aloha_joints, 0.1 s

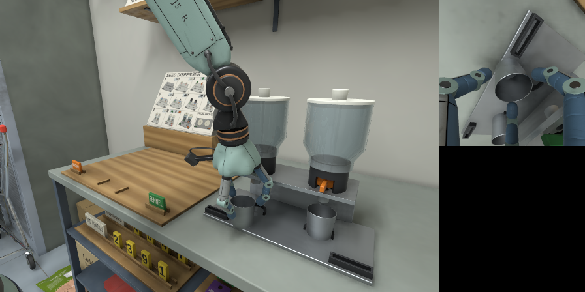R joints 31 21 118 27 24 -53, 407 -223 67, 24 -1 -97, 97 -2 24, 63, tips 0 -39 147, 34 20 147, -34 20 147. Torso joints 276. Base. Camera 18 -429 311, 80 54 -26, 56 -83 0
[0.547, 0.365, 2.063, 0.464, 0.423, -0.927, 0.44, 0.000, -0.039, 0.147, 0.034, 0.020, 0.147, -0.034, 0.020, 0.147, 0.276, 0.000, 0.000, 0.000]

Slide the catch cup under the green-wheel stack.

[0.580, 0.312, 2.127, 0.612, 0.397, -1.094, 0.44, 0.000, -0.040, 0.147, 0.034, 0.020, 0.147, -0.034, 0.020, 0.147, 0.276, 0.000, 0.000, 0.000]
